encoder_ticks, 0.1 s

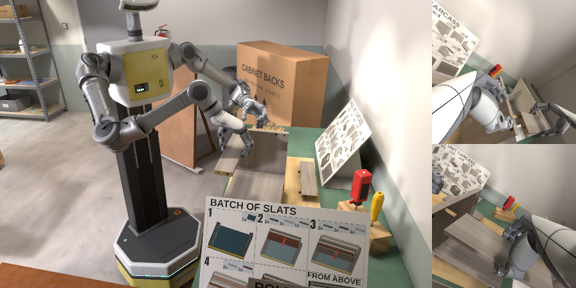R joints 59 26 -38 95 48 -84 28, 723 -26 1016, -4 3 -100, 84 55 -1, 53, tips 13 16 134, 25 85 135, 7 85 135, -11 85 131. L joints 15 53 -36 126 -5 -35 148, 616 174 1037, 45 -88 -15, -87 -47 13, 39, tips 14 -23 134, 25 -78 135, 7 -79 135, -11 -80 132. Torso joints 856. Base. Camera 1393 -668 1509, -68 57 -45, 65 76 -3
2716,2343,1614,3131,2592,1098,2363,53,13,16,134,25,85,135,7,85,135,-11,85,131,2217,2648,1640,3484,1986,1653,3735,39,14,-23,134,25,-78,135,7,-79,135,-11,-80,132,856,0,0,2048

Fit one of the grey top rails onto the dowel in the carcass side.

2715,2340,1610,3133,2588,1098,2365,39,18,71,112,23,53,126,6,67,130,-11,77,129,2126,2495,1700,3436,1888,1694,3729,40,14,-23,134,25,-79,135,7,-79,135,-11,-80,132,856,0,0,2048
